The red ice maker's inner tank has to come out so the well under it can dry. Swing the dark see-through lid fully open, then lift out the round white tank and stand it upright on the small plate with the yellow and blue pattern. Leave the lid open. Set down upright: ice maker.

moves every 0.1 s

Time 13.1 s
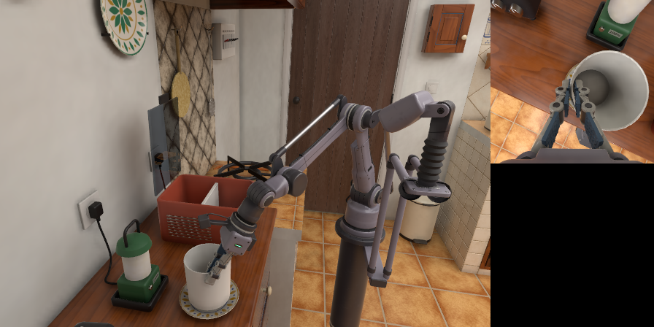C523 R482638399451587489479501598006

R500507501501500500500
R500506500
hold
R500501500
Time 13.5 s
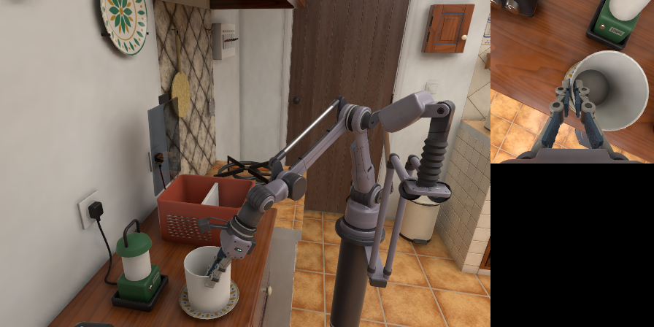C523 R482640399451587490479500598006

hold
hold
R500500500500500500523
hold
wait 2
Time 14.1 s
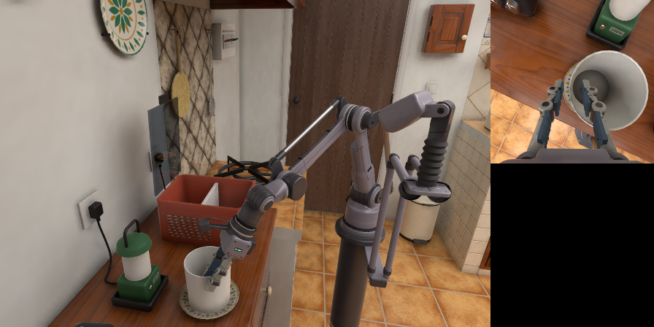C523 R482640399451587490479500598029

hold
hold
R500495500
R500485500
R502473500
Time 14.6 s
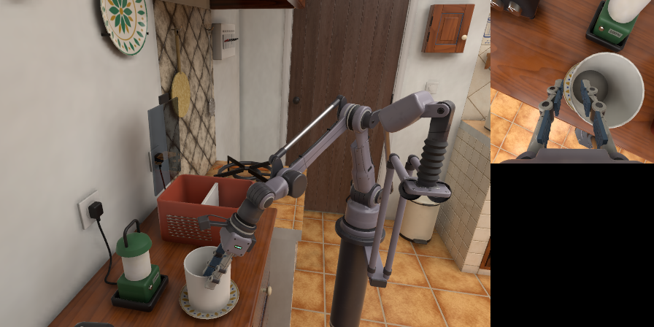C523 R482638399451587490479500598029

R505463501
R509459502
R515460503
R518465504
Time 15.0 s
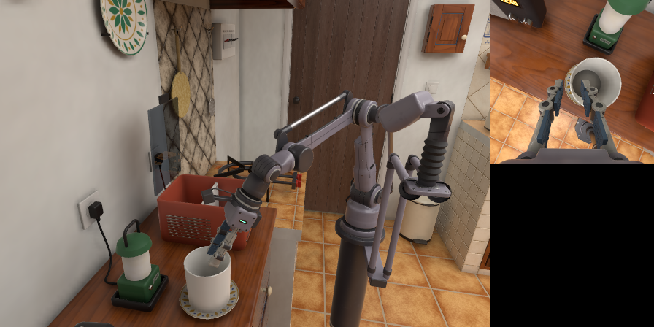C523 R486620400451587490479500598029

R516475504
R510486502
R504494501
hold
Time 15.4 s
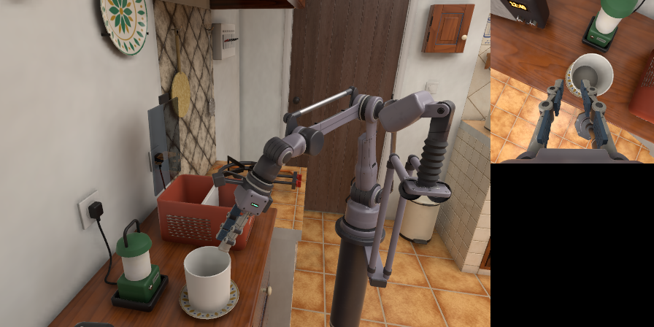C523 R491613401451587490479500598029

hold
hold
hold
hold
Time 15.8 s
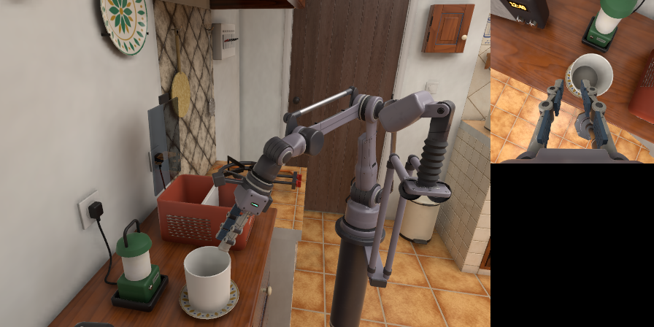C523 R490613401451587490479500598030

hold
hold
hold
hold
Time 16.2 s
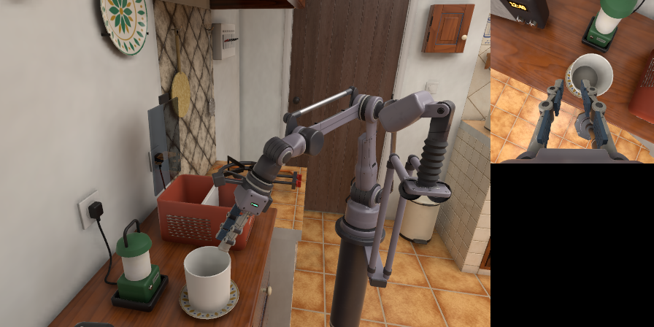C523 R490613401451587490479500598030

done
